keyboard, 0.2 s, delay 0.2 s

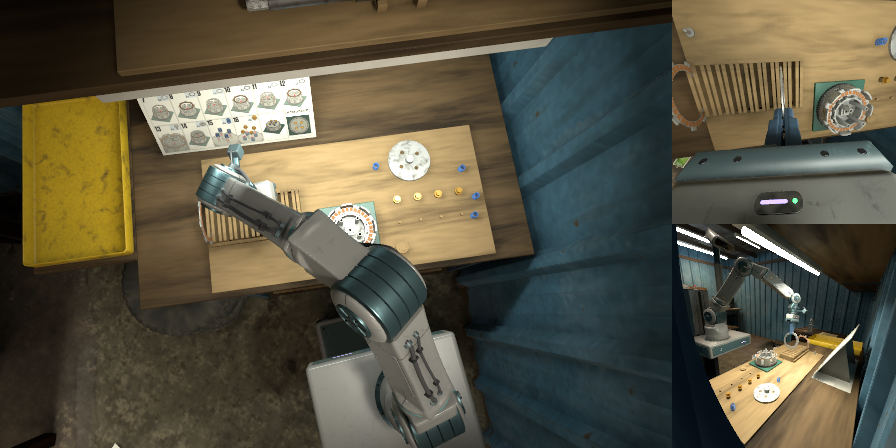R -159 939 225, 16 98 11, 97 -18 18, 2. Base. Camera 1128, 0 98 19, 100 0 0

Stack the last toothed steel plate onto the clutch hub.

> d21 r5 s10 i3 q2 l7 x1
